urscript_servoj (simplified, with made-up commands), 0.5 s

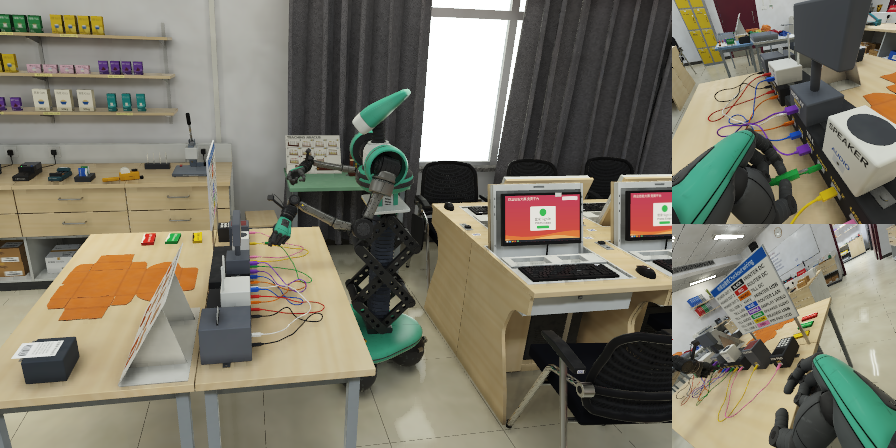R joints -16 49 25 107 118 -67 5, 397 -292 216, -13 91 -40, 99 14 0, 9, tips 17 30 106, 18 65 108, 7 43 74, -10 40 66, -21 39 59. L joints 22 18 -11 100 -21 -94 105, 560 339 110, 51 0 -86, 1 -100 1, 0, tips 18 -35 106, 19 -56 108, 6 -45 63, -10 -43 56, -22 -42 51. Torso joints 299. Base. Camera 565 2284 934, -14 -93 -35, -99 14 3
right: servoj([-0.2787, 0.8619, 0.4402, 1.8683, 2.0566, -1.1632, 0.0923])
right: rq_move(230)
right: set_thumb([0.017, 0.030, 0.106])
right: set_index([0.018, 0.065, 0.108])
right: set_middle([0.007, 0.043, 0.074])
right: set_ring([-0.010, 0.040, 0.066])
right: set_little([-0.021, 0.039, 0.059])
left: servoj([0.3881, 0.3057, -0.1948, 1.7461, -0.3730, -1.6360, 1.8310])
left: rq_move(255)
left: set_thumb([0.018, -0.035, 0.106])
left: set_index([0.019, -0.056, 0.108])
left: set_middle([0.006, -0.045, 0.063])
left: set_ring([-0.010, -0.043, 0.056])
left: set_little([-0.022, -0.042, 0.051])
set_torso([0.299])
set_base([0.000, 0.000, 0.0000])

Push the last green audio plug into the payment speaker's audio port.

left: servoj([0.4620, 0.2720, -0.2140, 1.5880, -0.3993, -1.5725, 1.8677])
left: set_thumb([0.019, -0.050, 0.097])
left: set_index([0.021, -0.042, 0.099])
left: set_ring([-0.010, -0.044, 0.055])
